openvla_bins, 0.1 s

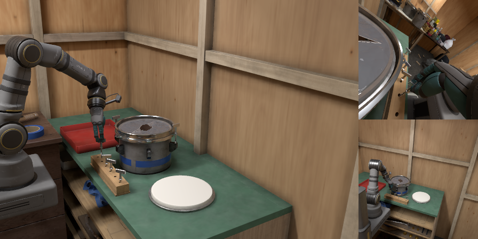R -283 71 1317, 6 96 27, 1 27 -96, 2, tips 13 31 104, 20 45 106, 5 46 105. Base. Camera 618, 2 -95 -32

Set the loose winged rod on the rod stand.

128 129 129 126 128 127 0 128 128 128 128 128 128 128 128 128 128 128 128
